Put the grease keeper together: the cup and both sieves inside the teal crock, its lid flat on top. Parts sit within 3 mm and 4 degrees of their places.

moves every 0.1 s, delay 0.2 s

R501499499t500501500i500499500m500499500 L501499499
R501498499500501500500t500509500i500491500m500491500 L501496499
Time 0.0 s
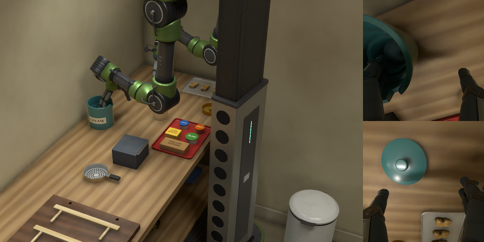C533 R469815837495600503531498595126t500425646i512574647m488574647e537764789 L422815763492599509577500564126t500575645i512426647m488426647e479765692

R501495499500502500500t500512500i500488500m500488500 L501491499
R501492500500505501500t500511500i500489500m500489500 L502482498
R501489500501509501500t500510499i500490499m500490499 L503471497
R502488501501514502500t500511500i500489500m500489500 L504461496
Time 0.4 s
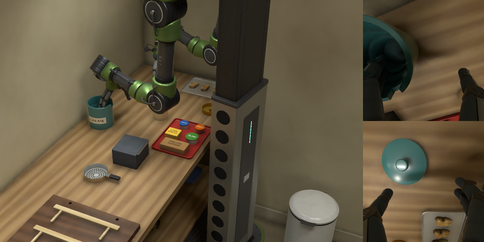C533 R469814837496600503532498595111t500435646i512563647m488563647e538764789 L422813763492599509577500564126t500575645i512426647m488426647e479765692

R502488502501519502500t500511500i500489500m500489500 L506456495501500501500
R502489504501522502500t500512500i500488500m500488500 L512458498505500503500
R502490505500524502500t500511500i500489500m500489500 L521465503511500505500
R501492506500524503500t500511500i500489500m500489500 L533476510515500506500
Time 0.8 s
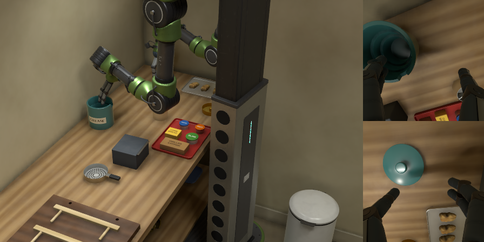C533 R469811837494600505547498588086t500448646i512551647m488551647e539764788 L423802762492599510577500564126t500575645i512426647m488426647e479765692

R501492507500524503500t500511500i500488500m500488500 L542486517517501506500
R502494508500524503500t500512500i500488500m500488500 L544494519515501504500
R502495509499524502500t500512500i500488500m500488500 L541499519512501503500
R501497510499524501500t500512500i500488500m500488500 L532503515508500502500
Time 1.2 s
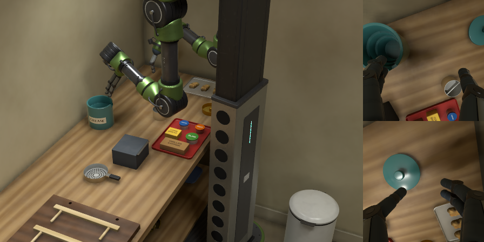C533 R470808839493600506569500573059t500461646i512537647m488537647e542765785 L433794766486596525578495563126t500575645i512426647m488426647e487765686

R500498511498524501500t500513500i500487500m500487500 L522506511505500501500
R500499511498524500500t500513500i500487500m500487500 L513505506
R501499510497524499500t500505499i500496499m500496499
R501499510497524499500t500515494i500488496m500488496
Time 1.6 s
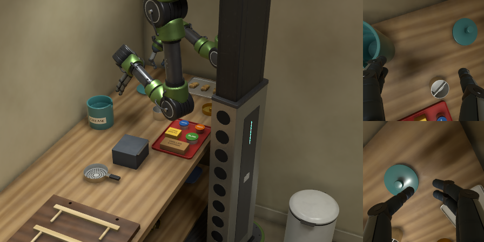C533 R470807842494600507584501555033t500474646i512525647m488525647e544765783 L442795771484593533578492562126t500575645i512426647m488426647e492764678

R502499510496524498500t500504499i500497499m500497499
R501499510497523498500t500512496i500490497m500490497 L501500499
R501500510497522498500t500496503i500501502m500501502
R501500510497519499500t500503499i500497499m500497499
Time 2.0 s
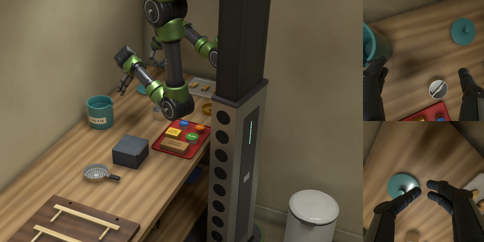C533 R470807846496600504595502530009t500488643i512514645m488514645e544765783 L444795772484593534578491562126t500575645i512426647m488426647e493764677

R501499510498516499500t500494503i500504502m500504502
R501499510498512499500
R501499509499508499500
R501499507500505499500
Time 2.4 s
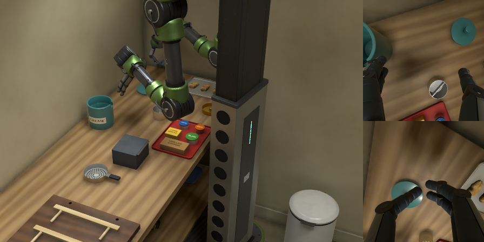C533 R470807850499600501600501506009t500487644i512513645m488513645e543765784 L444796772484593534578491562126t500575645i512426647m488426647e493764677

hold
hold
hold
hold
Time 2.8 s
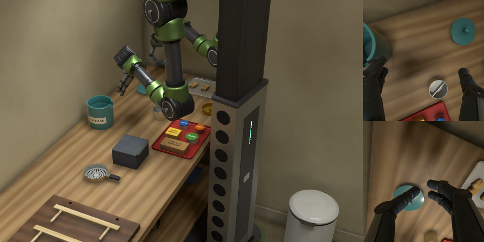C533 R470807852500600500600500500014t500484646i512515646m488515646e542765786 L444796772484593534578491562126t500575645i512426647m488426647e493764677

hold
hold
R501499498 L501499499
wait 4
B498502500
B493509500
B486518500
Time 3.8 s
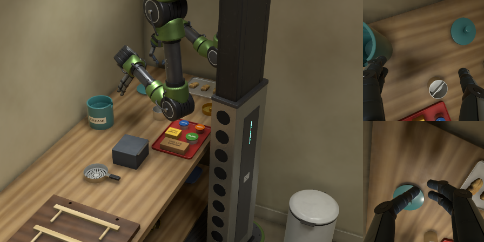C533 R471807852500600500600500501014t500484646i512515646m488515646e542765786 L444795772484593534578491562126t500575645i512426647m488426647e493764677

B479527500
B473535500
B467543501
B462549501
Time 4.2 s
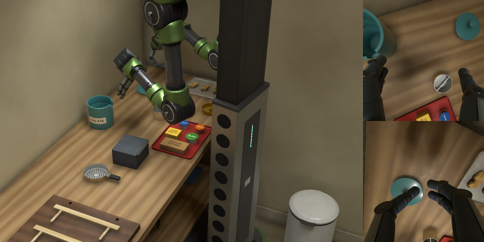C533 R471808843500600500600500501014t500484646i512515646m488515646e543765777 L444796763484593533578491562126t500575645i512426647m488426647e493764669

B459553500
B458555500
B457556500
B457555501
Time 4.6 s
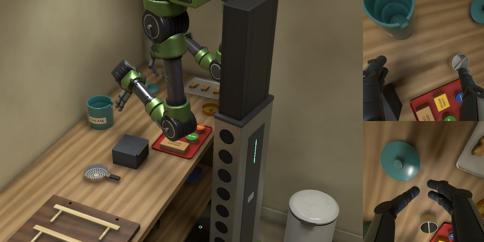C533 R471807816500600500600500501014t500484646i512515646m488515646e543765753 L445795736484593534578491562126t500575645i512426647m488426647e494764645

B459553501
B462549501
B466544500
B471538500
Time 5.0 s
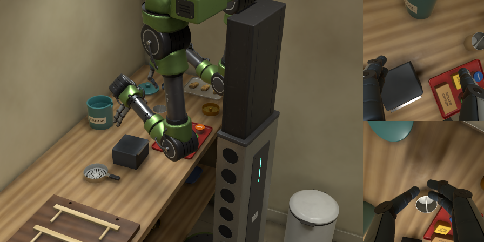C533 R472807791500600500600500501014t500484646i512515646m488515646e544765725 L445795711484593534578491562126t500575645i512426647m488426647e495764616

B477530500
B483521500
B490512500
hold
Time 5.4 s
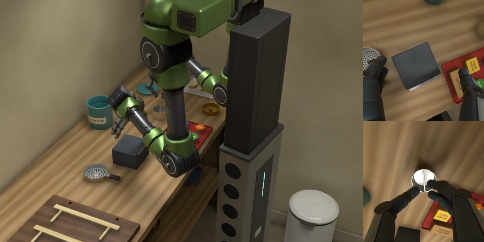C533 R472807768500600501600500501014t500484646i512515646m488515646e544765705 L446795688484593534578491562126t500575645i512426647m488426647e495764596

hold
hold
hold
hold
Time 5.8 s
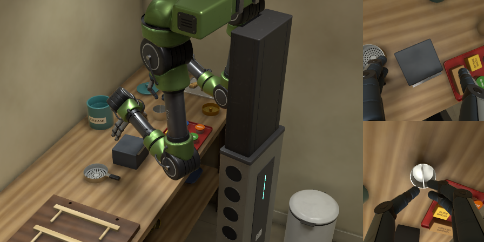C533 R473807767500600500600500501014t500484646i512515646m488515646e544765701 L446795687484593534578491562126t500575645i512426647m488426647e495764592

hold
hold
hold
hold
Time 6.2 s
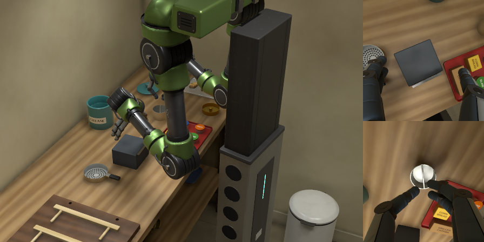C533 R473807767500600500600500501014t500484646i512515646m488515646e544765701 L446795687484593534578491562126t500575645i512426647m488426647e496764592

hold
hold
hold
hold
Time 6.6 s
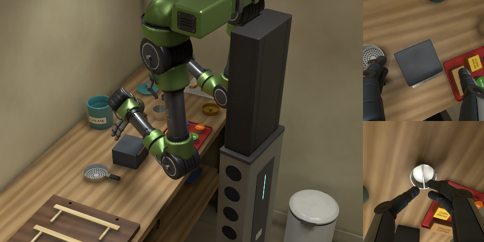C533 R472807767500600500600500501014t500484646i512515646m488515646e544765701 L446796687484593534578491562126t500575645i512426647m488426647e495764592

R501503499
R500508499
R500515500
R500521500
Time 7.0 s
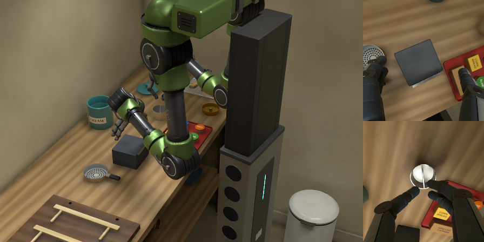C533 R473807767500600500600500501014t500484646i512515646m488515646e544765701 L446795687484593534578491562126t500575645i512426647m488426647e496764592

R501525500
R501527500
R501527500
R501526500t500505500i500496500m500496500
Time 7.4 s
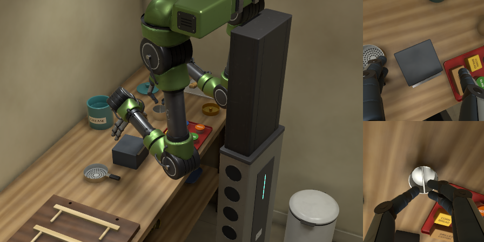C533 R472814767500600500600500501014t500484646i512515646m488515646e545765701 L446796687484593534578491562126t500575645i512426647m488426647e496764592

R501521500
R501515500t500505500i500495500m500495500
R500508500t500506500i500495500m500495500
Rt500505500i500495500m500495500
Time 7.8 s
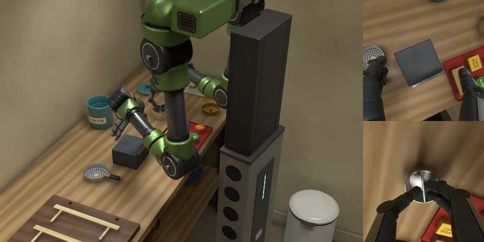C533 R473822767500600500600500501007t500488646i512512646m488512646e545765700 L446795687484593534578491562126t500575645i512426647m488426647e496764592

Rt500505500i500495500m500495500
R501500499t500503499i500498499m500498499
Rt500506496i500495497m500495497
Rt500510494i500493496m500493496
hold
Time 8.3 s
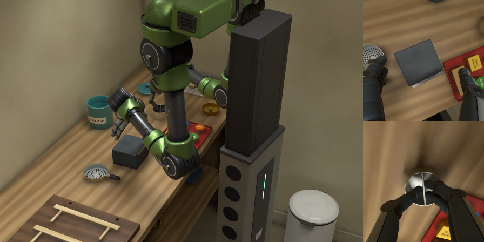C533 R472824767500600500600500501001t500491647i512509647m488509647e545765701 L446795687484593534578491562126t500575645i512426647m488426647e496764592

Ri500493497m500493497
R501497499t500509496
R501492499
R500483499
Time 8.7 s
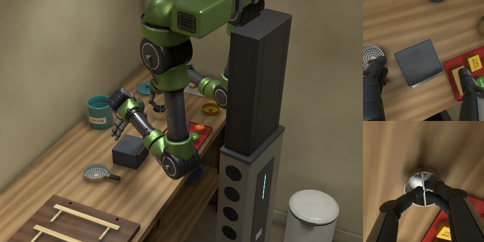C533 R472824767500600500600500501000t500492645i512509646m488509646e545765700 L446796687484593534578491562126t500575645i512426647m488426647e496764592

R499471499
R497458499
R494446498
R487439497500499500500
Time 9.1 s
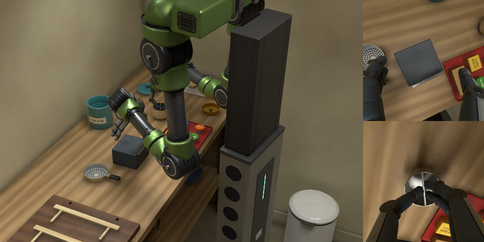C533 R472820767500600500600500501000t500492645i512509646m488509646e545765700 L446795687484593534578491562126t500575645i512426647m488426647e496764592

R478437495
R468441493500498500500
R457449490500498500500
R447460489499497500500
